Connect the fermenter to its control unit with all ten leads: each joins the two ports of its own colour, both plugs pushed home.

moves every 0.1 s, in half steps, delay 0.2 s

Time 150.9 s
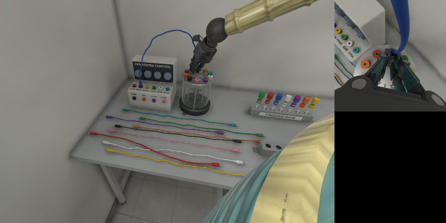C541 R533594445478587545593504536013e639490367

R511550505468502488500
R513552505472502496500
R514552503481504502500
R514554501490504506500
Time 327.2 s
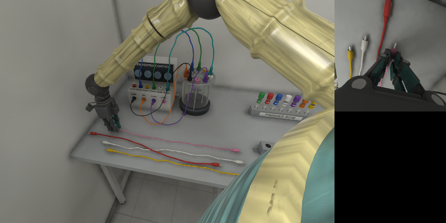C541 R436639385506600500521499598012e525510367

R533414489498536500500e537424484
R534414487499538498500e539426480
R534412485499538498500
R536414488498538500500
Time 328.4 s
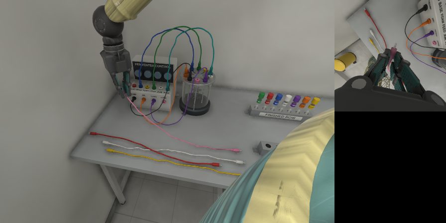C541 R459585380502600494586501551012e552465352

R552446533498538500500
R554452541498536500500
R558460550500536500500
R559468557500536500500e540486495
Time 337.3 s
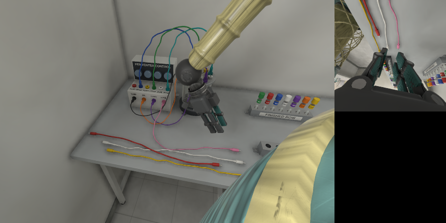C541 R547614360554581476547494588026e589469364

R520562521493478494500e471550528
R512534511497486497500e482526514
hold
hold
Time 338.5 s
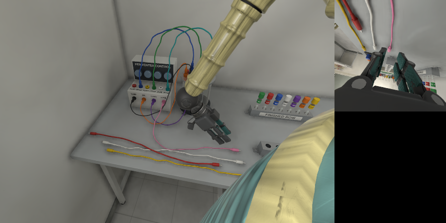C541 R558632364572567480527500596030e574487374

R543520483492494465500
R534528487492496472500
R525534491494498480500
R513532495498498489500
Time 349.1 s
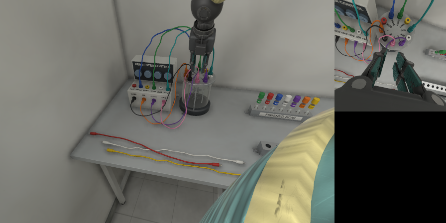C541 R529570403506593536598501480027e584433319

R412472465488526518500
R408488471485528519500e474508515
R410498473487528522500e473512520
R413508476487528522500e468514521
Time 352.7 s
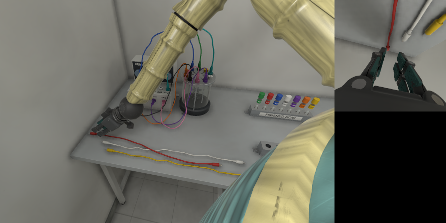C541 R424633374425564517477499403031e540501371

R461530520507492530500e542638540
R473536512505496524500
R487534505503498513500
R496526501
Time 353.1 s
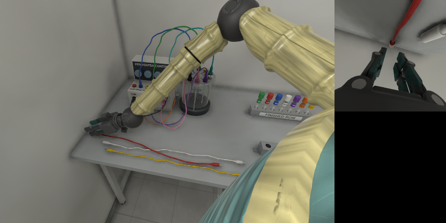C541 R413638379411543515483500401031e550532384

R500516500
hold
R500504500
hold
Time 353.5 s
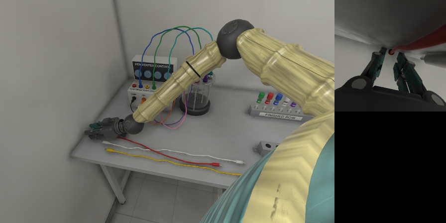C541 R411644380409537515484501401031e553544386

R500504500500500500470
hold
hold
R500504500500500498500
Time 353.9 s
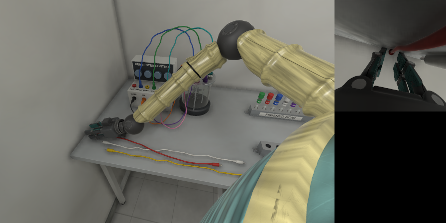C541 R411644380408537515484501401030e553545386

hold
hold
R502476500500498498500
R508450502503496495500
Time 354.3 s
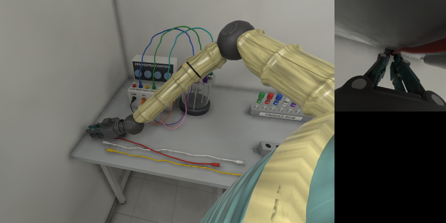C541 R411644379408537515484501401012e553544386

R520440501509490486500
R534446496513482478500e500384484
R539452499516480475500
R541456501518478473500
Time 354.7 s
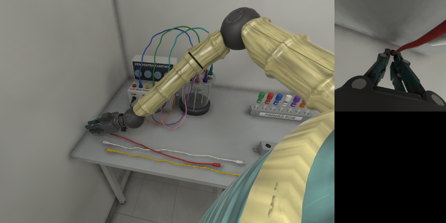C541 R413636380410541513488505401012e554533385

R541458501519478472500
R540456505519478472500
R537458509517478473500
R534460514517478473500
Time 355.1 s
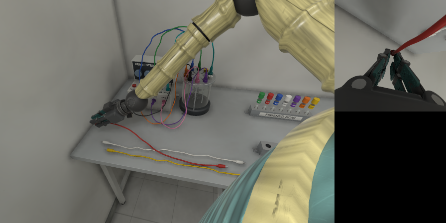C541 R422625380417556506506519402012e554508380

R530462521517478473500
R527462527519478472500
R524462528519478472500
R522462530518478473500
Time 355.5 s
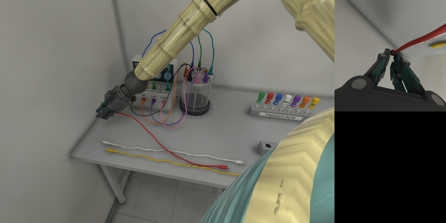C541 R430617383430571501527528408012e556493373

R521462536518478473500e506472485
R520464537518478473500e503478486
R517464541518478473500e495478485
R515462540518478473500
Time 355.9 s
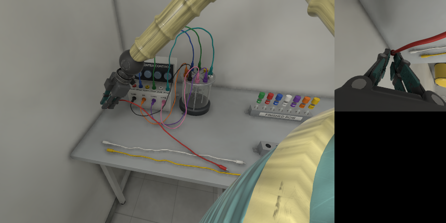C541 R435608389445584502548533418012e557484369

R515464542518478473500
R514466544518480473500
R514464546518480473500
R513464548518478473500
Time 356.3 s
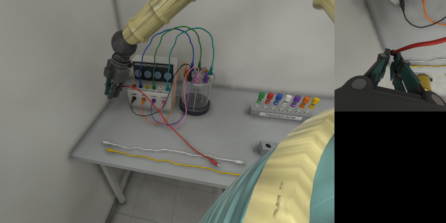C541 R439600398462592506567532433012e556480366

R513466548518478473500e475492484
R513466548518478473500e473492483
R513466550520478474500e471492483
R513468550520480474500
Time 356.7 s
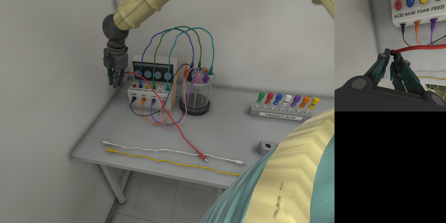C541 R443592409479597513582525449012e551477362

R513472550518480473500
R513478552518478473500
R515494559520478474500
R516512563518480477500e467524501
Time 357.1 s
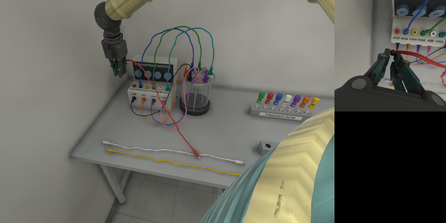C541 R446585420495597525593513466012e545476359

R514546557512486484500e474542516
R510574547506494491500e477552521
R506578536505498497500e479550522
R503562523
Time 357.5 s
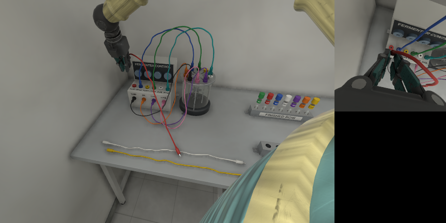C541 R449588433506593536598501480012e538481359

R502534511
R501512502
hold
hold
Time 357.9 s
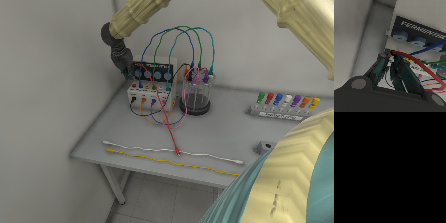C541 R450601439508592538598499481012e535489362

hold
hold
R502520499498500501500
R505538497
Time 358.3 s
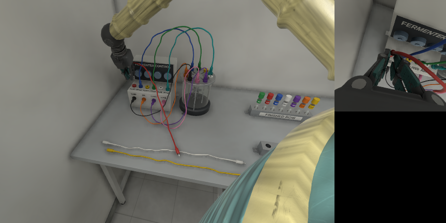C541 R450601439507592538598500481012e535489362

R504542499
R502534499
R500524498
R500518498
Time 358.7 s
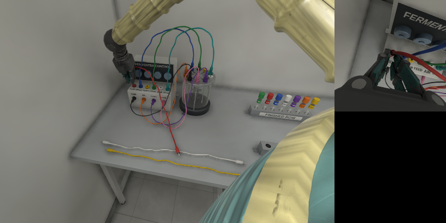C541 R451608439507593536598500481012e534492364

R500516498
R499514498
R500510498e504510507
Re508510510
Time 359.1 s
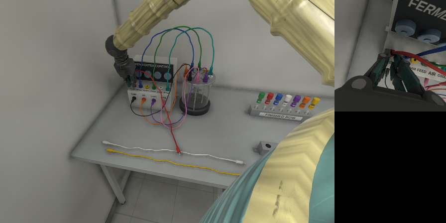C541 R451612439507593537598500481012e533494364

hold
hold
hold
R500518498494500499500
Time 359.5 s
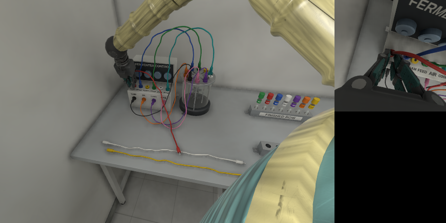C541 R451612439507592538598501481012e533495365

R501528496
R501536494492500500500
R501540494
R499542494490500500500
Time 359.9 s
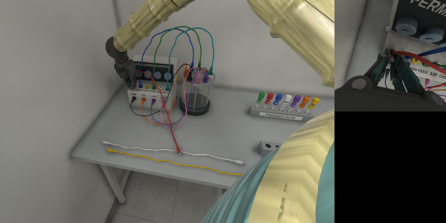C541 R451613439507593537598500481012e533496365

hold
hold
hold
R501516496494500499500
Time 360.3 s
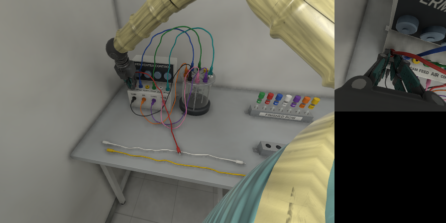C541 R451614439507593537598501481012e532496365

R500500498498500500500
R499498498
hold
hold
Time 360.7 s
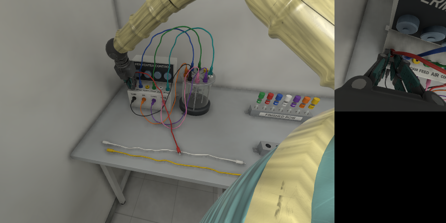C541 R451614439507593537598500481012e532496364

R499498498500500500514
hold
hold
R502498500
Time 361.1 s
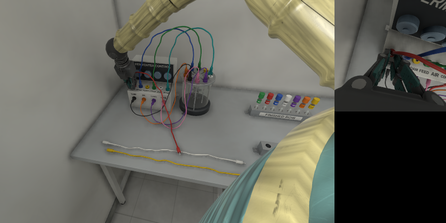C541 R451614439507593537598500481017e532496365

R500488492
R495472476
R492448463e512460484
R493424461e519448480
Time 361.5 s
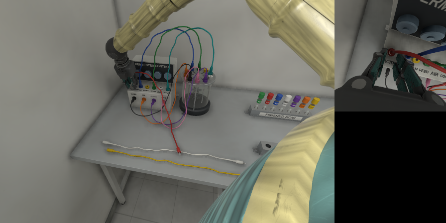C541 R451613438507593537598500481027e532495364

R496410462498500500500
R496406456
R499416440497498493500
R508434420493494486500e512446464
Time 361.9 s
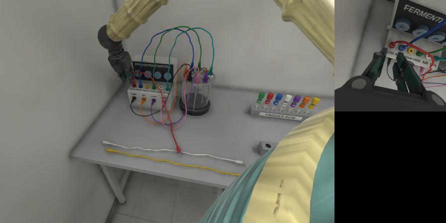C541 R449598430507593537598500482027e536483359

R518462406490490481500e510456467
R525490399489488477500e499466469
R528510396487488475500e494476474
R529522394485486476500e494484482
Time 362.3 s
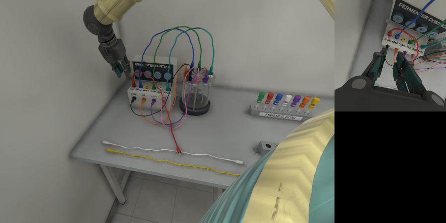C541 R451584413513593534599492486027e538471351

R532528397482482481500e504490493
R534532397476480486500e517496506
R539534402472482489500e526506520
R542540409469482491500e534514532
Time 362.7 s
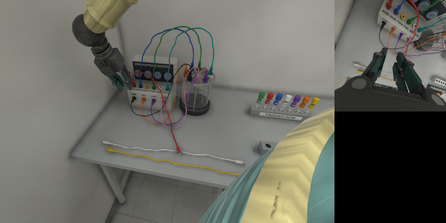C541 R457588391524593526597475500027e538466346

R546546424467480492500e537526545
R549548438465480492500e541536553
R554550455464482494500e546548560
R556554472466484496500e551558565
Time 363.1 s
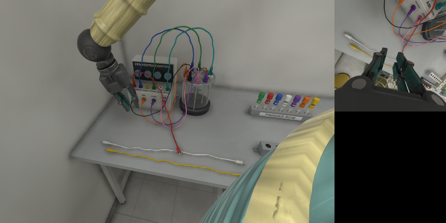C541 R466596371527596510594471520027e544468352

R560560491464484496500e554568570
R564562509464484496500e558576571
R563562519464488498500e560582569
R560558524463492500500e561586563
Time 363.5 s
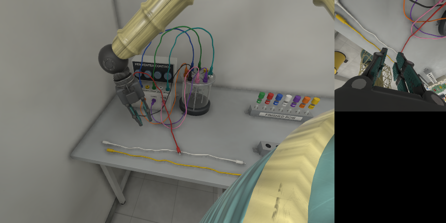C541 R478607365531595490589475539027e555480365

R555554527463492500500e557586554
R553552527463494500500e551588547
R550550524466496498500e544586541
R546544523467496499500e536580533
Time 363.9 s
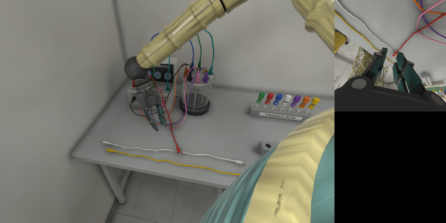C541 R491620370533588466585488552027e568498379

R533532516476496498500e522560521
R515514506488500497500
hold
hold
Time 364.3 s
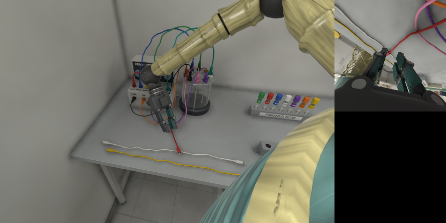C541 R501630375535577447583501555027e576515386

R498500500
R505504489498498500504
R518512467491498494500
R529518447486500491500
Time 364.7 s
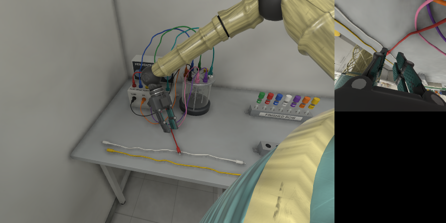C541 R502630375535576446583500555027e576516386

R536524432484500488500e504526507
R537526437484498488500e504528507
R528524449486498491500e499528506
R518524467491500494500e497526505
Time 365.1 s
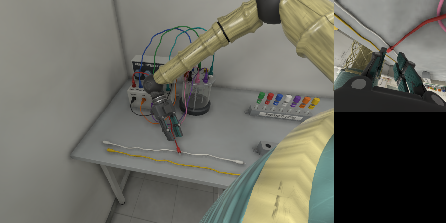C541 R507634364540569440583500556031e576519387

R508528485497500497500e495526505
R509524498
R516512504
R519500505
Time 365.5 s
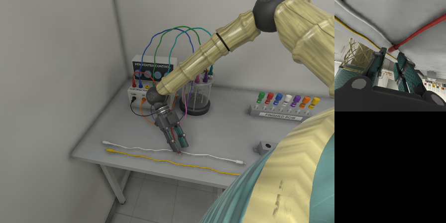C541 R512640357544562435583500556031e576525388

R520498501
R515498499
hold
hold
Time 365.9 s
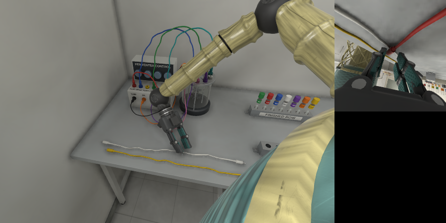C541 R516641357544562435583500556031e579525389

hold
R500500500498500500482
R500500500
hold
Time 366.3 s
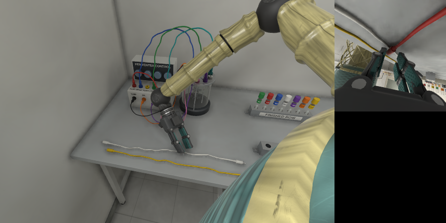C541 R516641357544562435583500556031e579524389

hold
R498502500500500498500
R498506500497500495500
R498506501488500491500
